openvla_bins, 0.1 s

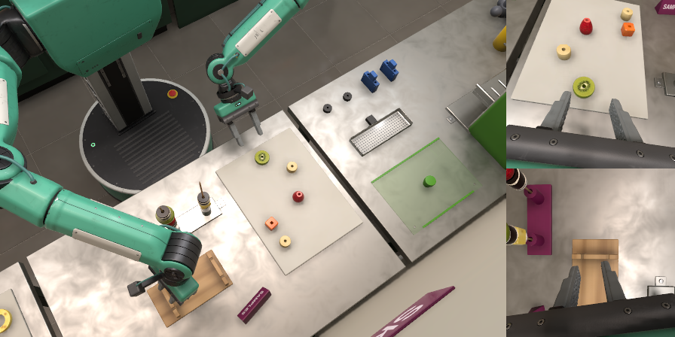R -198 289 985, -27 57 77, -69 -68 26, 30. L -10 -92 1199, 37 82 43, -84 50 -22, 54. Base. Camera 1936, 2 -39 -92

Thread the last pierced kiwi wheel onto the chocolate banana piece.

128 128 128 128 128 128 69 129 127 129 128 128 128 126 128 128 128
